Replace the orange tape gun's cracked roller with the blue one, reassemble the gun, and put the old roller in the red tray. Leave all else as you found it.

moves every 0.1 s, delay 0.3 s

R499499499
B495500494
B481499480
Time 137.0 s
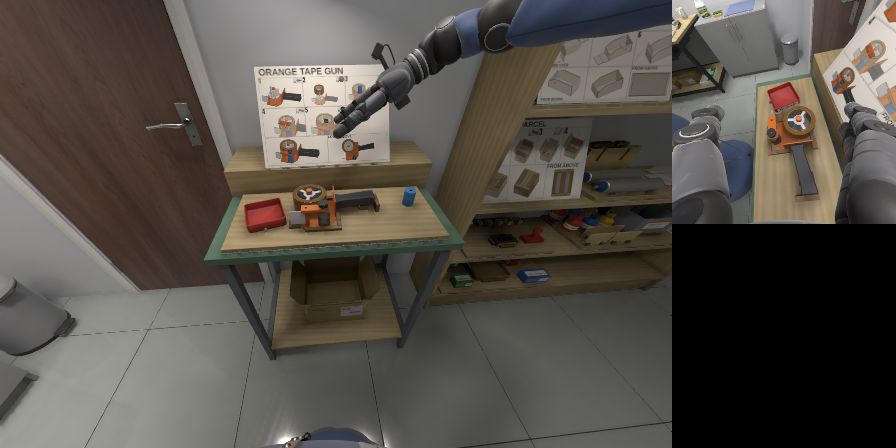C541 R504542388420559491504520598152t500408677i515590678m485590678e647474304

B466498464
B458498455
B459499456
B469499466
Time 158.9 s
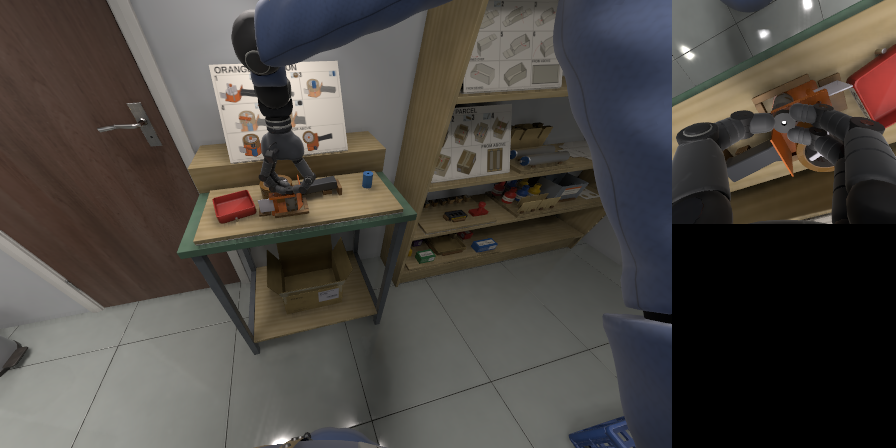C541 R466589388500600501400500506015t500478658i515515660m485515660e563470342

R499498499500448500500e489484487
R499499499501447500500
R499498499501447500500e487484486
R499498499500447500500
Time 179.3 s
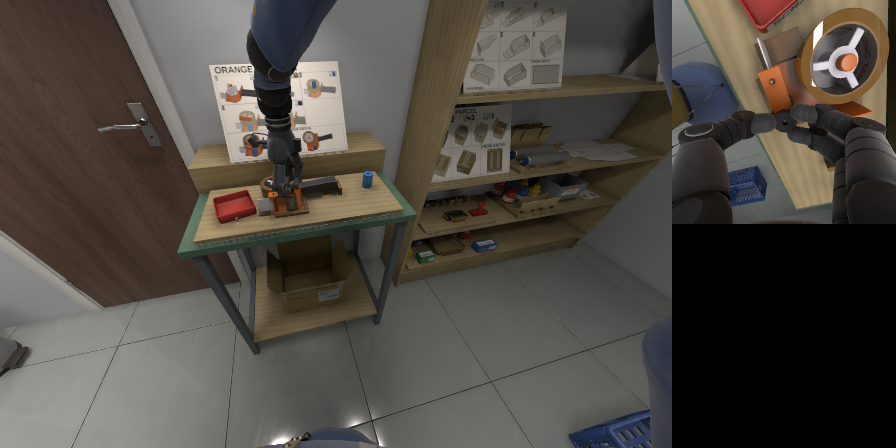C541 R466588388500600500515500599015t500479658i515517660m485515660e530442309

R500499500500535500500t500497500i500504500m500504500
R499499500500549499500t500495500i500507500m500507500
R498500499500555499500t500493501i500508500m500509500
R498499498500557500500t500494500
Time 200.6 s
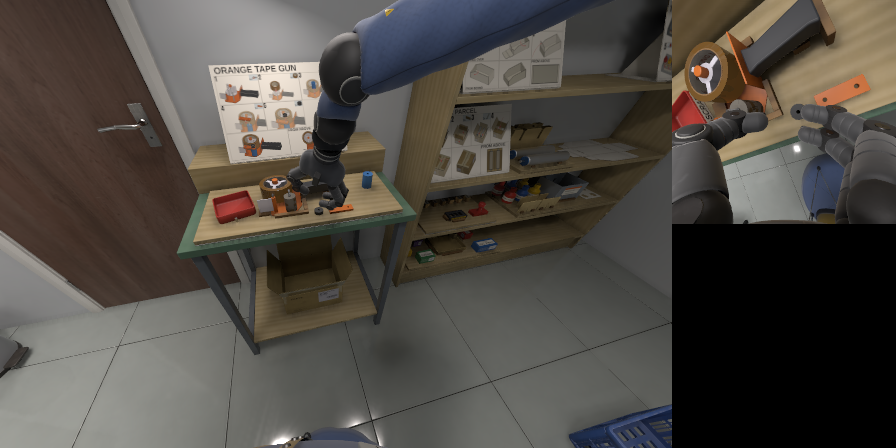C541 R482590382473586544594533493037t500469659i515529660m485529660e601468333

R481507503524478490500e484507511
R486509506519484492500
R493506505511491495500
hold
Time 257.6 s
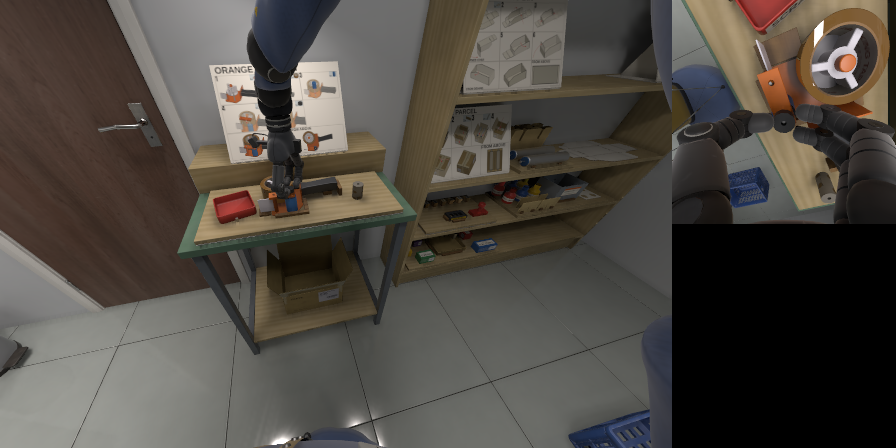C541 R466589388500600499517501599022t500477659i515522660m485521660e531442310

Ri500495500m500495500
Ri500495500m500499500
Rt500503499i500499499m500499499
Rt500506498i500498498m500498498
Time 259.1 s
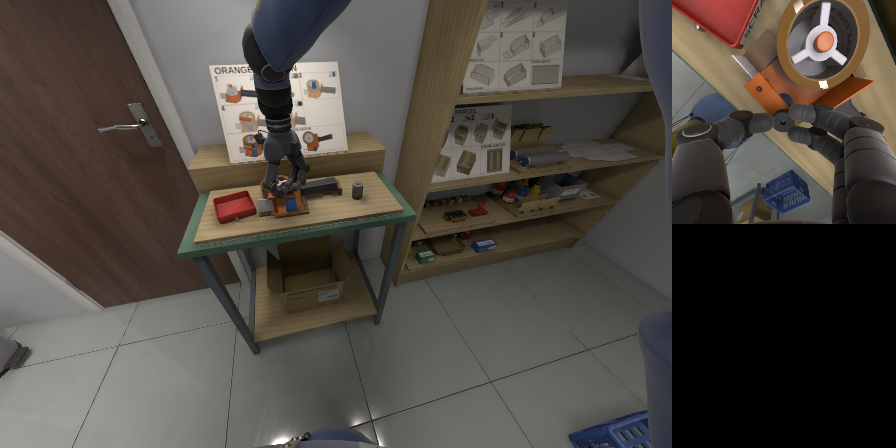C541 R466589388499600500566501575016t500477659i515515661m485516661e543447320

R499500499500553500500
R499500499500553500500e515517518
R499500499500553500500
R499499500500553500500
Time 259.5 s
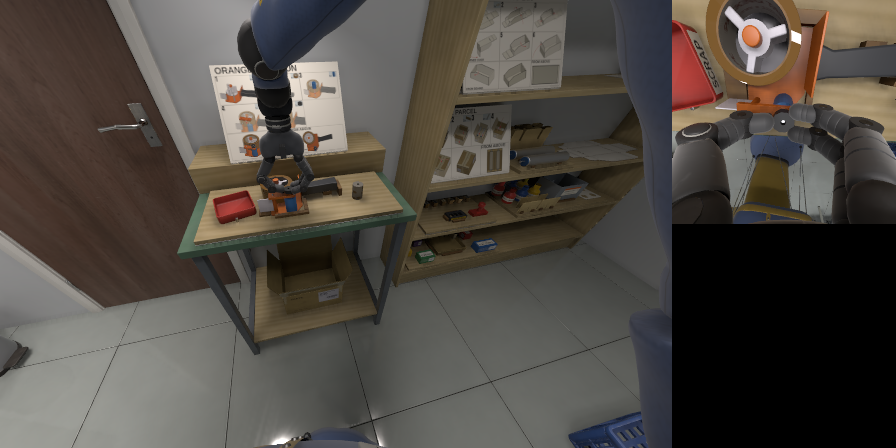C541 R466589388500600500600500504016t500477659i515515660m485516660e551454328

R499500500500552500500
R499500500500552500500e510518516
R499500499500553500500
R499500499500553500500
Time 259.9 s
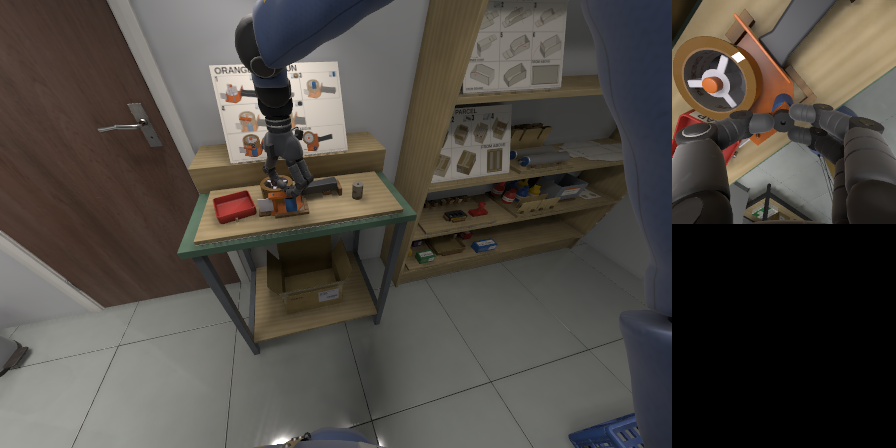C541 R466589388500600500574500432016t500477659i515515660m485516660e557461335

R499500500500551500500e507519514
R500500500500550500500
R500500500500547500500e503512508
R499500500500544500500
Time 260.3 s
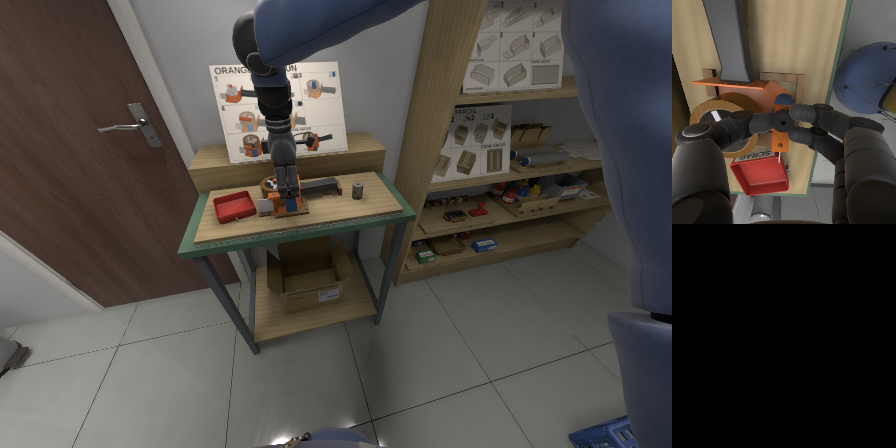C541 R466589388500600500505500400016t500477658i515515660m485516660e562469341

R499500499500544499500e501511508
R499500499500547500500
R499500499500550500500e504516511
R499500499500551500500
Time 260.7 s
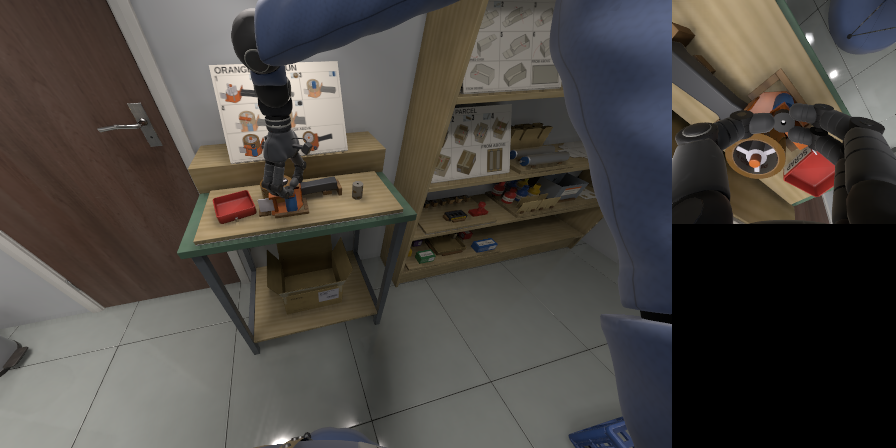C541 R466589388500600500441500419016t500477658i515516660m485516660e564473344

R499500499500550499500
R499500499500550499500e502517510
R499500499500550499500
R499500499500551500500e503515508
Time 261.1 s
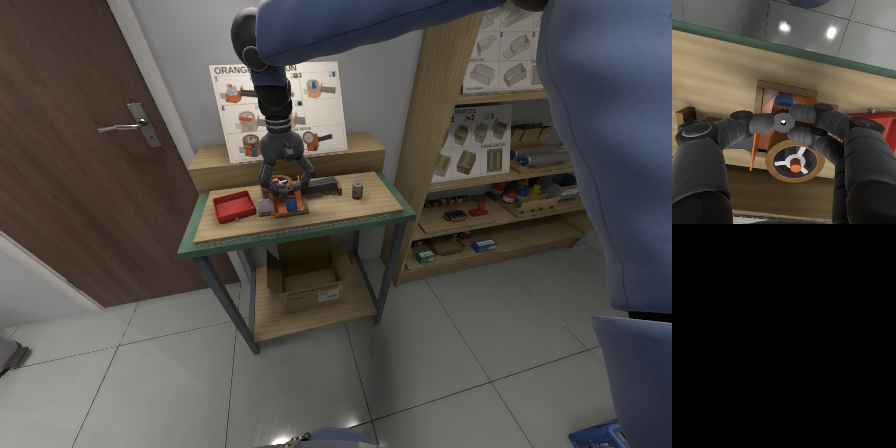C541 R466589388500600500402500480016t500477658i515515660m485516660e566480349

R499500499500551500500
R499500499500548499500e500510505
R499500499500542499500e495492496
R499500499500532499500e493481490
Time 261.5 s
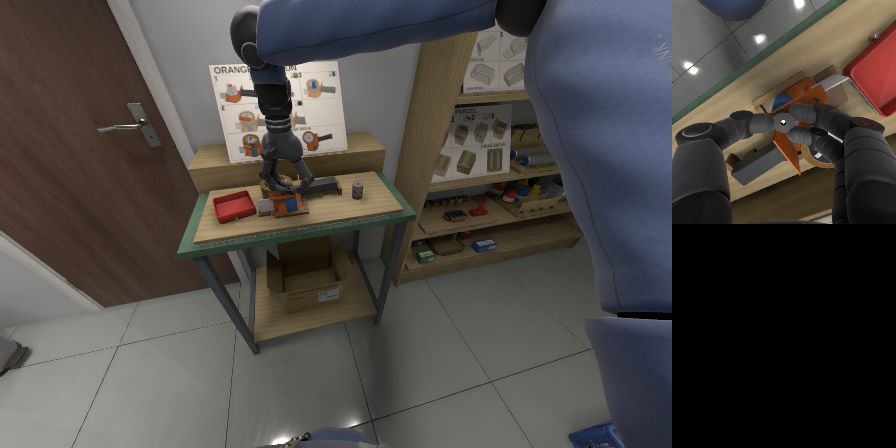C541 R466589388500600500415500553016t500477658i515516660m485516660e568486352

R499499498500517500500e495486492
hold
hold
hold
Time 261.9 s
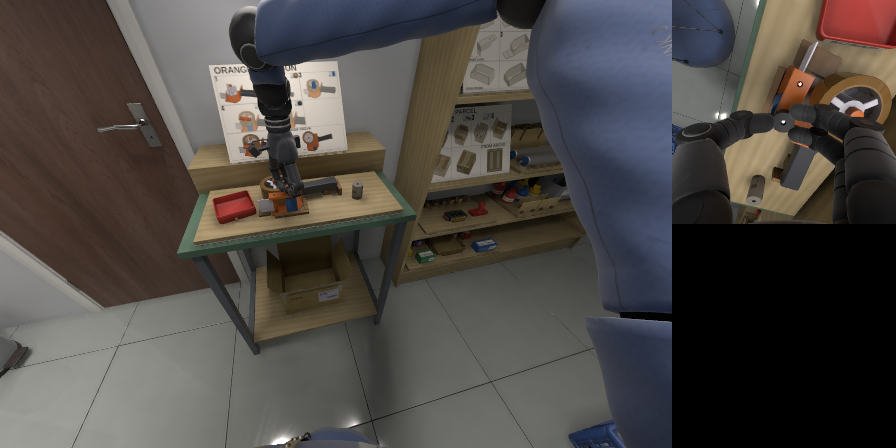C541 R466589388500600500448500586016t500477658i515515660m485516660e566481349

Rt500505499i500495498m500495498e497497499
R499500499500499500500t500501500i500499500m500499500e495492496
R499500499500492500500t500499500i500501500m500501500e493486492
R499500499500482500500t500498500i500503500m500503500
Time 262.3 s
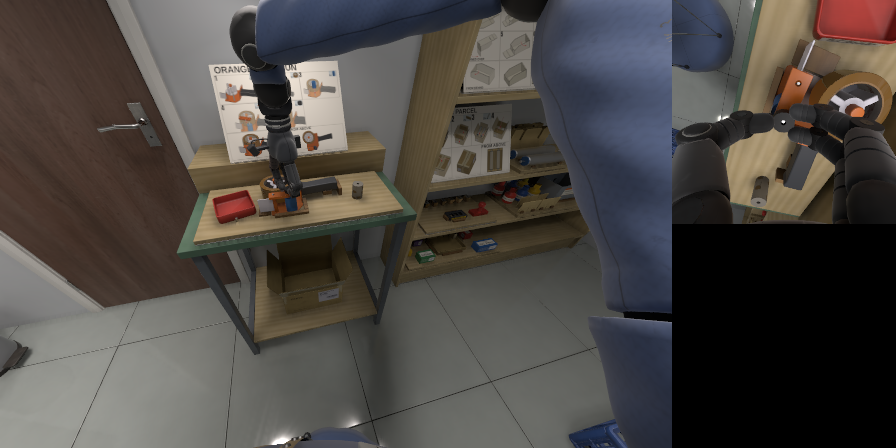C541 R466589388500600500448500586016t500477658i515515660m485516660e566480348

R499499499500468500500t500496500i500504500m500504500e493489493
R500500500500456500500t500495500i500507500m500508500
R499498500500452500500t500494500i500509500m500509500
R499498499500454500500t500497500
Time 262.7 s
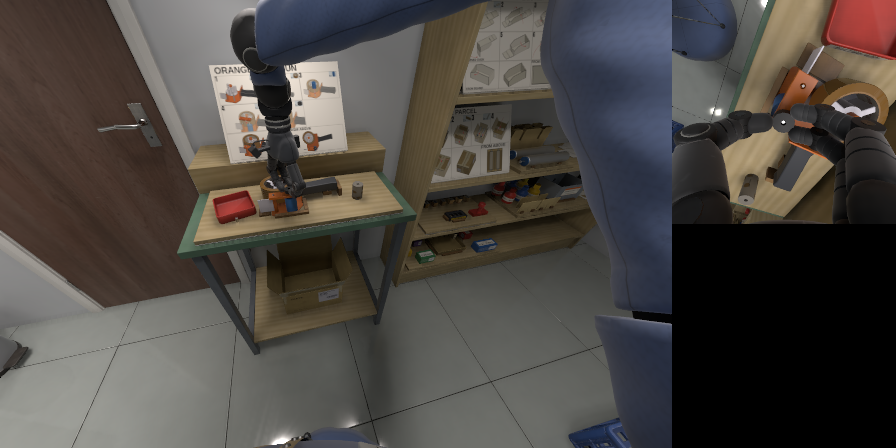C541 R466589388500600500428500569021t500475659i515518660m485518660e564475345

R499498499500456500500t500501500
R499499499501454500500m500501500
R499499499500451500500
R499499499500449500500e490485488
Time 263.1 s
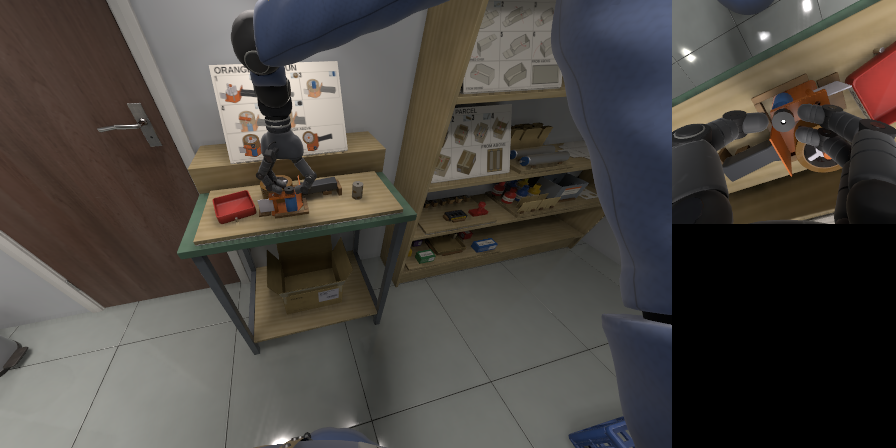C541 R466589388500600500400500508034t500470659i515526661m485527660e561469341

R499499499500448500500
R499498499501448500500e488484486
R499498499501448500500
R499498499500447500500e487485486
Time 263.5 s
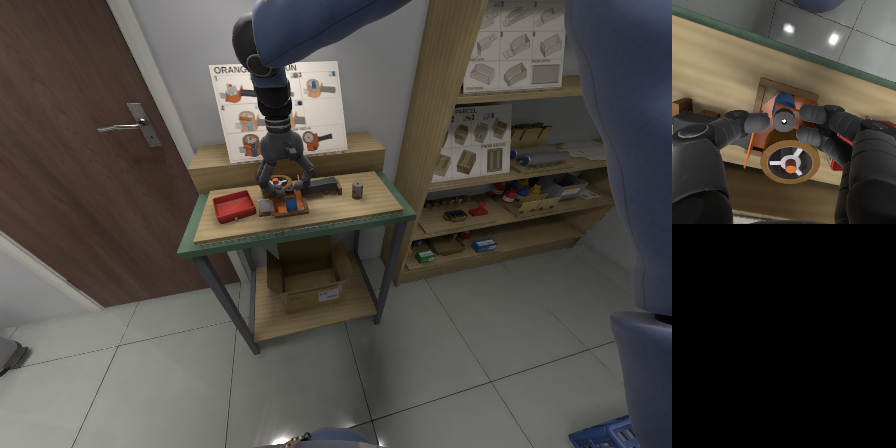C541 R466589388500600500422500438032t500472659i515527661m485527660e557463336

R499499499500447500500
R499499500500447500500e486486485
R500499499500448501500
R499499499500448501500e484486484
